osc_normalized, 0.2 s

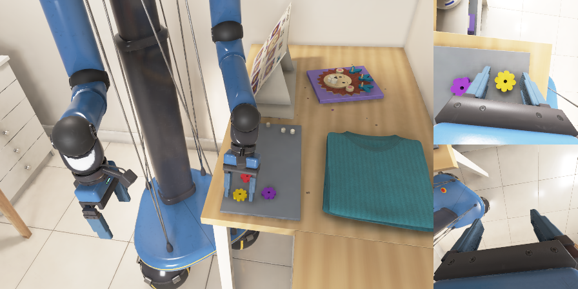R 430 -301 176, 9 4 -99, 76 -64 5, 94. L 426 27 25, 28 -30 -91, -73 -68 0, 60. Base. Camera 977 -297 794, -67 33 -67, 50 86 -8

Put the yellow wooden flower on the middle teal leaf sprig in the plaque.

[0.000, 0.000, 0.000, 0.000, 0.000, 0.000, -1.00, 0.000, 0.000, 0.003, 0.000, 0.000, 0.000, 0.58, 0.000, 0.000, 0.000]
